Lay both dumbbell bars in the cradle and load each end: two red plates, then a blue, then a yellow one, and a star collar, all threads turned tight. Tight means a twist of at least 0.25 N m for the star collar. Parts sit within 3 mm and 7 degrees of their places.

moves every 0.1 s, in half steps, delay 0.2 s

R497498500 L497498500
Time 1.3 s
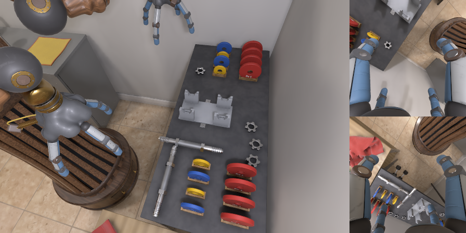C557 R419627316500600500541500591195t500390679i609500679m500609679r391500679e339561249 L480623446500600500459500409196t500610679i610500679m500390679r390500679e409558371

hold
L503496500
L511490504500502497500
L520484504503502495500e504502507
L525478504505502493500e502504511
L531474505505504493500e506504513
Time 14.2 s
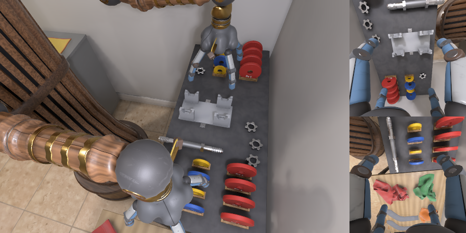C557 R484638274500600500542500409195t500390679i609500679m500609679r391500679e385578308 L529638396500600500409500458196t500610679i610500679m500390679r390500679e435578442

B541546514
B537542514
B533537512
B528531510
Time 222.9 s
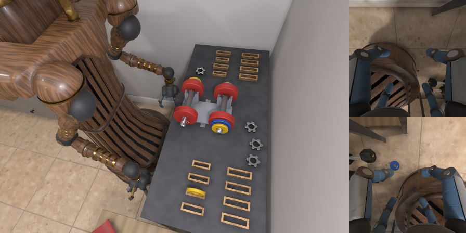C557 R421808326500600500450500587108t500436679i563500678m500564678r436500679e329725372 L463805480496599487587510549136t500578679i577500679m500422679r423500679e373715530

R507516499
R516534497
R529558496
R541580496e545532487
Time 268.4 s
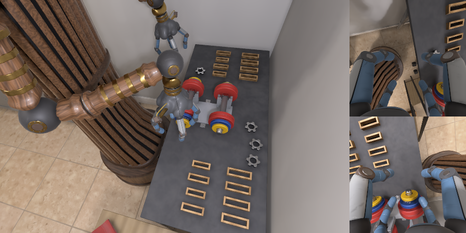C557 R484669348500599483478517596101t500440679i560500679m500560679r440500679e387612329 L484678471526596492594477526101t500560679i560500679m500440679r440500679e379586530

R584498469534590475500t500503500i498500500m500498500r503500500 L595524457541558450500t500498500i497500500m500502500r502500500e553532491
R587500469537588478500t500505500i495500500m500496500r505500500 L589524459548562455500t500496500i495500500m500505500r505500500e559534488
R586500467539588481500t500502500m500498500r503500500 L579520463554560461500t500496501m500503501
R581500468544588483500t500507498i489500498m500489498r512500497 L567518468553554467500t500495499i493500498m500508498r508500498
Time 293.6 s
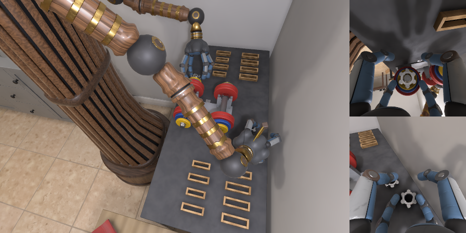C557 R570693341557557559523558422077t500451679i549500679m500548679r452500679e469589355 L511688433498572431590531530105t500562679i561500679m500438679r438500679e414610506

hold
hold
R497502497t500505500i496500500m500495500r505500500 L498498504t500495500i495500500m500505500r505500500
R496504495t500511500i490500500m500489500r510500500 L501496510m500511500r511500500
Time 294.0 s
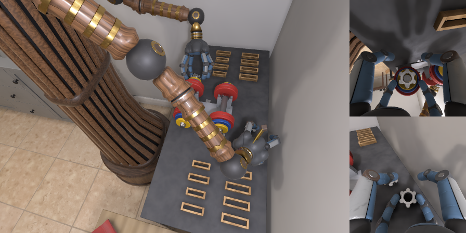C557 R570694341557557559523558422077t500451679i549500679m500548679r452500679e469589354 L511688432498572431590531530105t500562679i561500679m500438679r438500679e414610506

R495506494t500512500i489500500m500488500r512501500 L504490520t500495500i495500500m500506500r505500500
R496504495t500512500i488500500m499488500r512501500 L507484529501498502500t500495500i495500500m500506500r505500500
R496502498t500505500i488500500m499500500r504501500 L507468526500494506500t500499500i499500500
Rt500505500i495500500m498502499r499502499 L507452517499486511500t500496499i494500499m500507499r507500499
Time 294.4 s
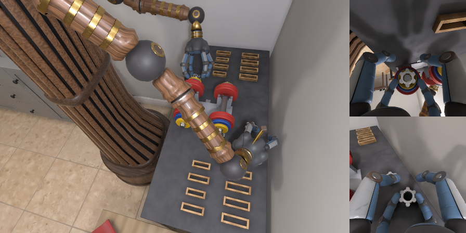C557 R570695340557558559523558422060t500461679i542500679m501540679r459499679e469589353 L511687435498572431590531530093t500557679i557500679m500445679r445500679e414610506

R497498500t500504500i495500500 L507438505500474518500t500497500i497500500m500502500r502500500
Rt500503499i498500499m497493498r506503498 L506428492498466525500t500497499i496500499m500504499r503500499
Rt500504498i494500497m498488497r511502497 L507422486498462528500t500494499i492500498m500507498r507500498
L508420482498460531500t500499500i500499500m500499500r499500500
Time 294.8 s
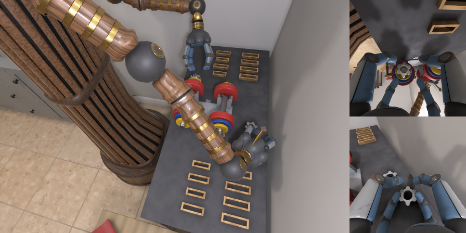C557 R570696340557558559523558422051t500469679i532500679m502540679r461498679e469589352 L514676439500572431581541543083t500552679i552500679m500450679r449500679e412609506

L511430477498460531500t500501501i502500501
Rm496491497 L518442469498460531500m500495501
L527464455495460531500
L535482443495460531500
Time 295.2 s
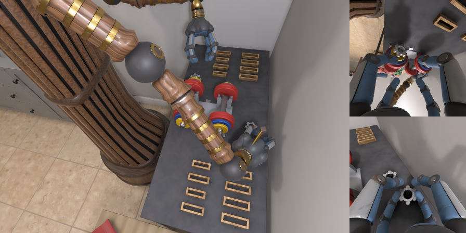C557 R569696340557558559523558422044t500472677i527500676m504536679r463496679e469589352 L516662435504572431557555561080t500550679i550500678m500451678r450500678e410610504

L541494435494460532500
R497496500 L543498430494458532500
R497488500 L541498432494458532500
R497476500 L541498432494458532500
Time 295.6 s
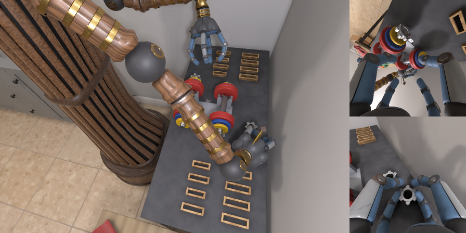C557 R569696340557558559523558422044t500472677i527500676m505536679r464496679e469589352 L524657424508572431521567571083t500552679i552500679m500449679r448500678e416613495

R490458501493492492500e505496539 L543498433494458532500
R483444502484482485500e501500552 L541498435492458531500
R469438501471464473500 L541498435492456531500
R456434501457448460500 L543498433494456532500
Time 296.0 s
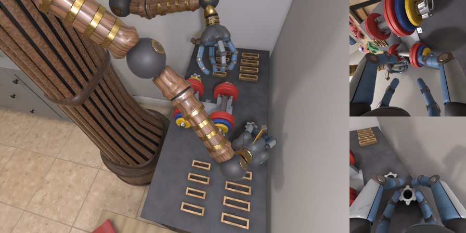C557 R569691340557558559525556421044t500472677i527500676m505536679r464496679e469589358 L534657409512571431481570568084t500552679i552500679m500449679r448500679e424615484

R449434500449438451500 L541496432492456534500
R446434499447434448500 L541496432489456533500
R443434499448432447500 L541498432487456533500
R443434499448430447500e435538504 L543498433487456533500
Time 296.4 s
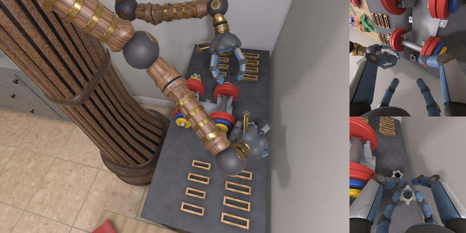C557 R561678340552561560563520425044t500472677i527500676m505536679r464495679e461594371 L544657394517571431443564552084t500552679i552500679m500449679r448500679e432616474

R438436499448428447500e432538493 L543498433488454535500
R431440500452426449500e426540480 L543498433488454535500
R414458499455424449500e412544463 L541498435488456535500
R402478498458424452500e400544452 L540498436487456533500
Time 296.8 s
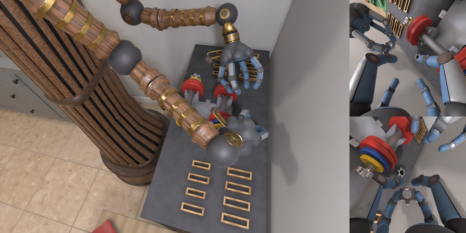C557 R549664339546567558589466469044t500472677i527500676m505535679r464495679e445603374 L554657379521569431415548522084t500552679i552500679m500449679r448500679e441615465

R411490498466436461500 L530502450490462528500
R425496499476448470500 L519506467492470521500
R429500501480454475500 L516508476490476519500
R432504501480456475500 L514512480490476519500
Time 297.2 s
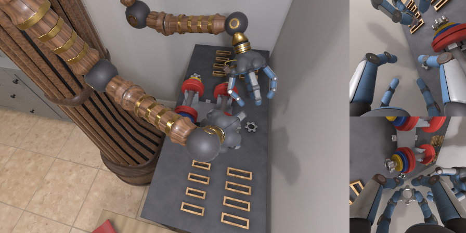C557 R530657339538572558573438529043t500472677i527500676m505535678r464495679e423612365 L562657365525569432404526490084t500552679i552500679m500449679r448500679e448613455

R435510499480456475500 L511518485490474519500
R436516497482456476500e428500433 L505528490489474521500
R435518499483456475500e442496458 L505530493489474521500
R429538501481446472500 L505538493486468526500
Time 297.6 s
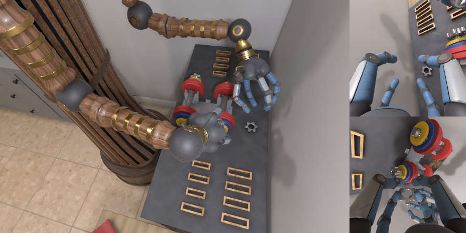C557 R516659339532575558545434560043t500472677i527500676m505535678r464495678e402616348 L566660360528569433405510471084t500552679i552500679m500449679r448500679e451612451

R419564502477434467500 L505550493482460534500e501494480
R415582500475426463500 L505558493481454538500
R416586499477426462500 L503560492479454540500
R430578505481436469500 L505560493481454538500
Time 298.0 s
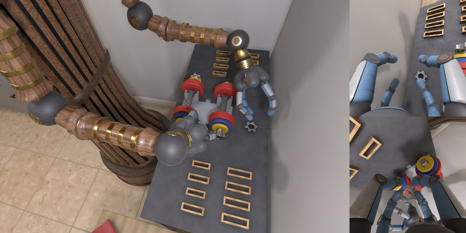C557 R501668339524578558502440580043t500472677i527500676m505535678r464495678e386614336 L568669358530567432416486448084t500552679i552500679m500449679r448500679e451611448

R451564514486454478500 L505556493481456536500
R475542520492474488500 L502544496485464529500
R492522518496490495500 L500530500490476519500
R499506514 L500512500495488510500
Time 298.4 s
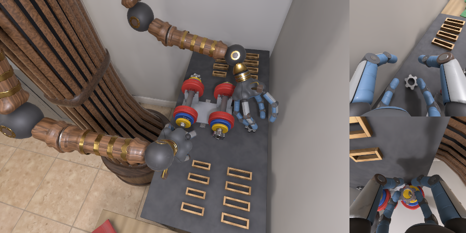C557 R486685340516581556452457576043t500472677i527500676m505535678r464495678e375609325 L569682356533567433446455429084t500552679i552500679m500449679r448500679e453609444

R498500507500500500500
hold
hold
hold
